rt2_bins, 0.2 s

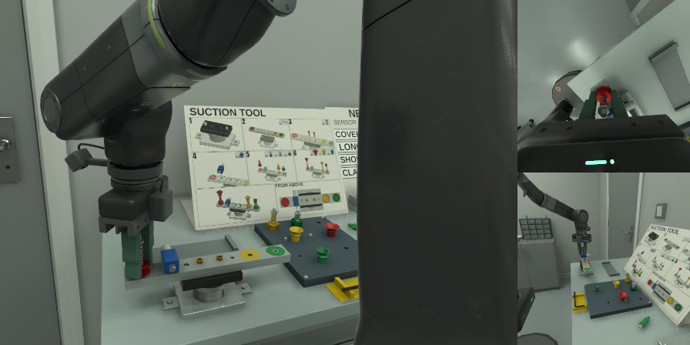R 479 172 83, 0 0 -100, 87 -50 0, 25. Base. Camera 18 194 364, 88 -38 -29, -37 -92 7

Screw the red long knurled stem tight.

0 128 128 127 128 126 127 161 128 128 128
